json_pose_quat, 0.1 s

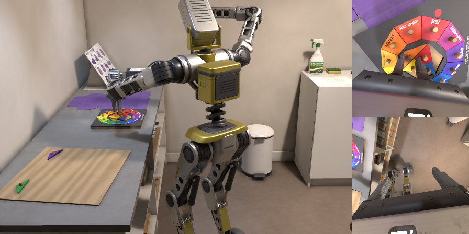R 394 -249 355, 0 0 -100, 0 -100 0, 110. L 571 214 47, 0 0 -100, -94 -34 0, 28. Base. Camera -1405 1116 794, 78 -51 -35, -56 -83 -3
{"right": {"position": [0.394, -0.249, 0.355], "rotation": [0.000, 1.000, 0.000, 0.000], "gripper": 0.110}, "left": {"position": [0.571, 0.214, 0.047], "rotation": [0.001, 0.817, -0.576, 0.002], "gripper": 0.028}, "base": [0.000, 0.000, 0.000]}

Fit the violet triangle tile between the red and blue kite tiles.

{"left": {"position": [0.568, 0.219, 0.065], "rotation": [0.001, 0.818, -0.576, 0.002]}}
